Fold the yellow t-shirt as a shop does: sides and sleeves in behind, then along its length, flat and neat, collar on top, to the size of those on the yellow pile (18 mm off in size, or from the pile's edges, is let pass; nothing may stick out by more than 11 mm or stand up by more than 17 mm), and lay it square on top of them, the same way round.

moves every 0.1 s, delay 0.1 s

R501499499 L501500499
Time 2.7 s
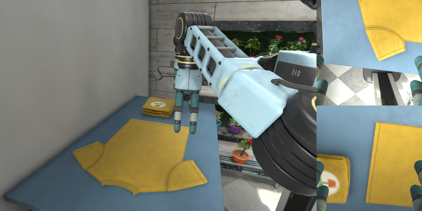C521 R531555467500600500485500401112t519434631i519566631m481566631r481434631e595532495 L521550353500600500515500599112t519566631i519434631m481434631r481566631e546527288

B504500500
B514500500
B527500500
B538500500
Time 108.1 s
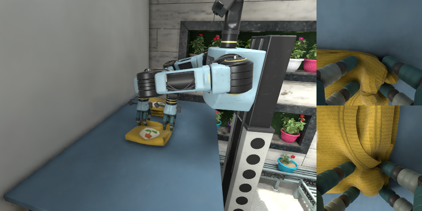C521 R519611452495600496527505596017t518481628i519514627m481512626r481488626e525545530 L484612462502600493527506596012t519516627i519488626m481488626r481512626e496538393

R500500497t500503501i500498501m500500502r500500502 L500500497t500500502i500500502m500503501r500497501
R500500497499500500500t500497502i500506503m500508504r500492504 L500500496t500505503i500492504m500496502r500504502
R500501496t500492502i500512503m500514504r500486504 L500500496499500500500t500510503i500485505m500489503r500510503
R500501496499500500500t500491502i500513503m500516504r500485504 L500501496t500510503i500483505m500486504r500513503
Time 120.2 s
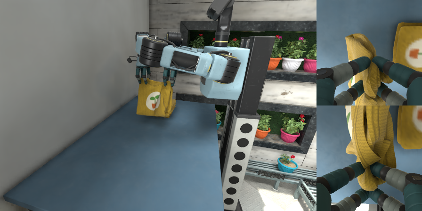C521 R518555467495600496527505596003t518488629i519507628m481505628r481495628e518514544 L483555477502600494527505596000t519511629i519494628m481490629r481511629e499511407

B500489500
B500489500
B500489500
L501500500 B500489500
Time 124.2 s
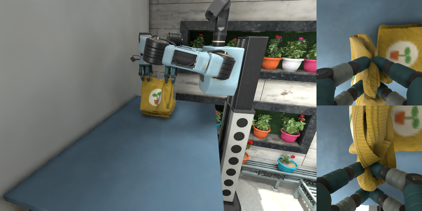C521 R520555482495600496527505596003t518488629i519507628m481505628r481495628e521514559 L485555492502600494528505596000t519511629i519494628m481490629r481511629e500511422

R502499494500497500500 L500500489500496500500 B500502486
R502499492500496500500 L500500487500496500500 B500503483
R502499491500495500500 L500499486500496500500 B500503481
R502500490500494501500 L500499484500495500500 B500503479
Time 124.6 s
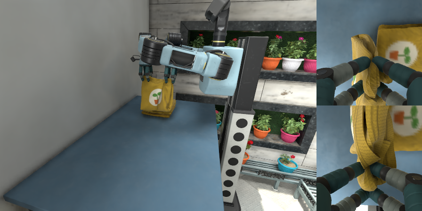C521 R520555482495600496528505596003t518488629i519507628m481505628r481495628e524514559 L485555492502600494528505596000t519511629i519494628m481490629r481511629e497511421

R502500490500494501500 L500499483500494500500 B500503478
R502500490500494501500 L500499482500494500500 B500503477
R502499489500494500500 L500499481499494500500 B500504477
R502499489499494500500 L500500481499494500500 B500504477
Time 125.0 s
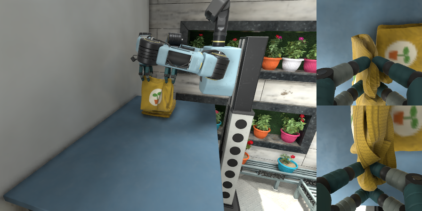C521 R520555482495600496528505596003t518488629i519507628m481505628r481495628e528514559 L485555493502600494528505596000t519511629i519494628m481490629r481511629e493512421

R502499489499494500500 L499500481500494500500 B500503478
R501500489499494500500 L500500482500494500500 B500503479
R501500491500495500500 L500499485500495500500 B500503480
R502500492500495500500 L500499486499495500500 B500503482
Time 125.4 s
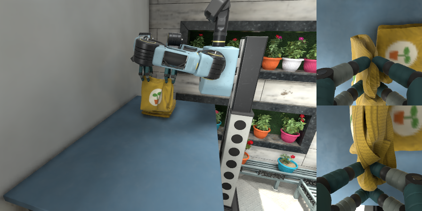C521 R520555482495600496528506596003t518488629i519507628m481505628r481495628e532514559 L485555493502600494528505596000t519511629i519494628m481490629r481511629e489512421

R502499492500496500500 L500499487500496500500 B500502485
R502499494500496501500 L500499489500496500500 B500502488
R502499495 L501499492 B500501491
L501499494 B500501495
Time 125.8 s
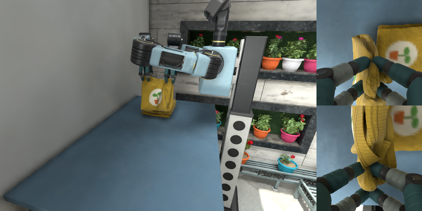C521 R520555482495600496528505596003t518488629i519507628m481505628r481495628e534514558 L485555492502600494528505596000t519511629i519494628m481490629r481511629e487512420

R501500498500499500500 L501500497499499500500
hold
R501500500
L501499500500500500500
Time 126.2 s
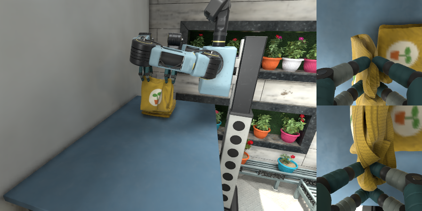C521 R520555481495600496527505596003t518488629i519507628m481505628r481495628e534514558 L485555492502600494527506596000t519511629i519494628m481490629r481511629e487513420

hold
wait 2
R500502505500499500500 L499501504500499500500
R498504510 L497503508
R497506515499498500500 L496505512499498500500
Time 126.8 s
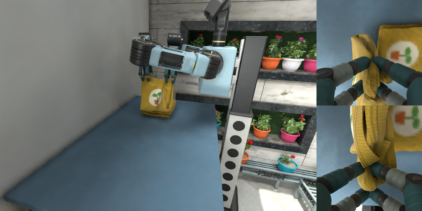C521 R520555482495600496527505596003t518488629i519507628m481505628r481495628e534514559 L485555492502600494527505596000t519511629i519494628m481490629r481511629e487513421

R497507517499498500500 L496506514
R498507517499498500500 L497507514499498501500
R499508517500498500500 L497507514500498501500
R499508516500497501500 L498508514500498501500
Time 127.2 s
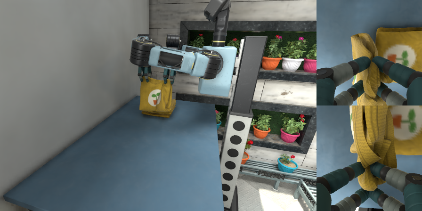C521 R519557487495600495525506597003t518488629i519507628m481505628r481495628e536516564 L483557496502600493525507597000t519511629i519494628m481490629r481511629e487513425

R500509516 L500508514500498501500
R502509516499498500500 L501509514499498500500
R503510516499499500500 L503510514
R504511516498499500500 L503511514499499501500
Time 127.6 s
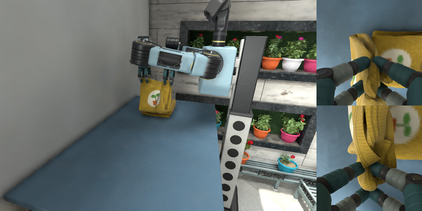C521 R518560491495600494523507597003t518488629i519507628m481505628r481495628e538518568 L483559500502600492523507597000t518511629i519494628m481490629r481511629e487514428

R504512515 L504512514499499501500
R504512515498499500500 L504512514498499501500
R504512515 L505512515
R505513515499499500500 L505513515
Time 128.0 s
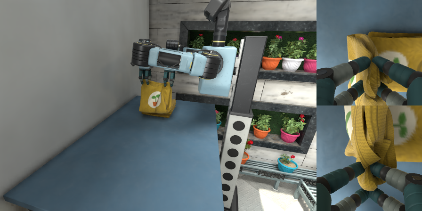C521 R519564496495600492522509597003t518488629i519507628m481505628r481495628e541521574 L484564505501600490522509597000t518511629i519494628m481490629r481511629e487515435

R505513516499499501500 L505513515499500501500
R505513515498500501500 L505513515498500501500
R505513515 L505513515
R505513515 L505513515
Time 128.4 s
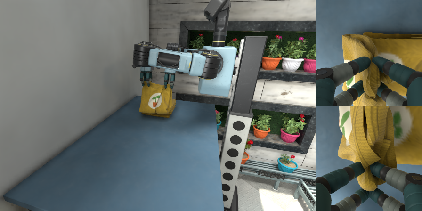C521 R521568501494599490521511597003t518488629i519507628m481505628r481495628e545524580 L485568509501599489521511597000t518511629i519494628m481490629r481511629e488517440

R505513515499500500500 L505513515499500500500
R505513515499500500500 L504513514499500500500
R505513515 L505513515499500501500
R505513515499500500500 L505513515499500501500
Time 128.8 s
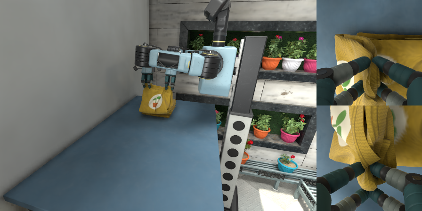C521 R522572506494599489521512597003t518488629i519507628m481505628r481495628e549527584 L486572514501599487521513597000t518511629i519494628m481490629r481511629e489519446

R505513515498500500500 L505513515499500501500
R505513515 L505513515
R505513515 L505513515499500500500
R505513515499500501500 L505513515499500501500
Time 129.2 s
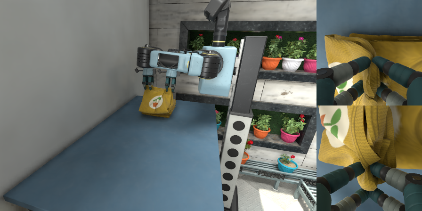C521 R523576511494599487521514597003t518488629i519507628m481505628r481495628e555529589 L487576519500599486521514597000t518511629i519494628m481490629r481511629e490521451

R505513514 L505513514499500501500
R504510510499499501500 L504509510499500501500
hold
hold
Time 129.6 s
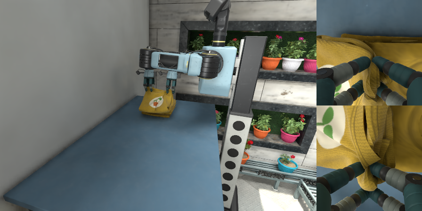C521 R524580515493599486521515597003t518488629i519507628m481505628r481495628e559531592 L489580523500599484521516596000t518511629i519494628m481490629r481511629e492522456

R501500500500500500500
L501500499
hold
hold
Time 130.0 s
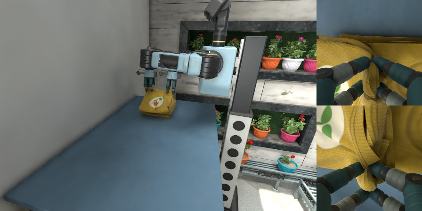C521 R525580515493599486520516597003t518488629i519507628m481505628r481495628e560531593 L489580524500599484521516596000t518511629i519494628m481490629r481511629e492522456

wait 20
R502502503 L502502503
R503504507 L503504508
R504507511 L504506512
R504508513 L504507513
R504508513 L504508513
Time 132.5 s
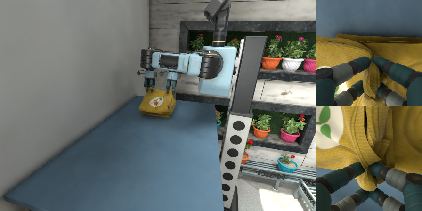C521 R525582518493599485520516597003t518488629i519506628m481505628r481495628e563532594 L489582526500599484521516596000t518511629i519494628m481490629r481511629e494523459

R504508513 L504508512
R504508512 L504509512
R504509512 L504509511
R504509511 L504509511
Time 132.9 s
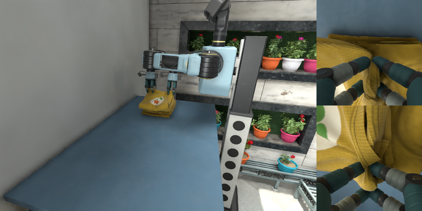C521 R526585522493599485520516597003t518488629i519506628m481505628r481495628e567533597 L490584530500599484521516596000t518511629i519494628m481490629r481511629e497525463

R504510511 L504509511
R504510511 L504510511
R504510511 L504510511
R504511511 L504510510
